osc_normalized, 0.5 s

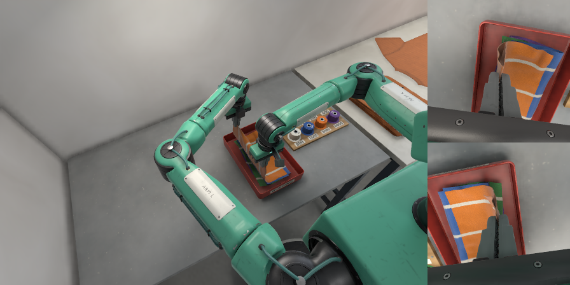R 449 58 185, 0 1 -100, -1 100 1, 2. L 673 55 187, 0 1 -100, 0 -100 -1, 2. Base. Camera 87 360 957, 56 -18 -80, -42 -90 -9

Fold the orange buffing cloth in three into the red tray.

[-0.003, -0.004, -0.001, 0.000, 0.000, 0.000, 0.97, 0.000, -0.003, 0.002, 0.000, 0.000, 0.000, 0.97, 0.000, 0.000, 0.000]
